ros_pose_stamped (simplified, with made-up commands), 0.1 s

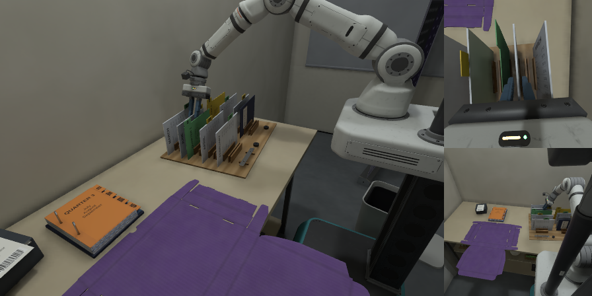R 714 177 154, -5 42 -91, 99 12 0, 17. Base. Camera 125 904 535, 45 -73 -51, -86 -51 -3
pose: {position: {x: 0.7141, y: 0.1770, z: 0.1535}, orientation: {x: -0.647, y: -0.731, z: -0.144, w: 0.161}}
gripper: {position: 0.0170}
base: {forward: 0.0000, left: 0.0000, turn_left: 0.000}

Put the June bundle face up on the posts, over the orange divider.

pose: {position: {x: 0.7143, y: 0.1770, z: 0.1322}, orientation: {x: -0.647, y: -0.732, z: -0.145, w: 0.160}}
